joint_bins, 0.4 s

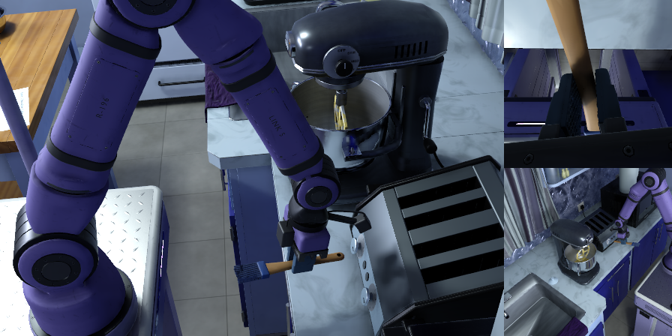R joints -11 24 -7 133 4 32 -11, 631 -36 97, -15 -3 -99, 21 -98 -1, 17. Camera 558 -749 920, 0 77 -64, 100 -6 -7

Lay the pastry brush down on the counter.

135 134 139 131 110 109 90 0
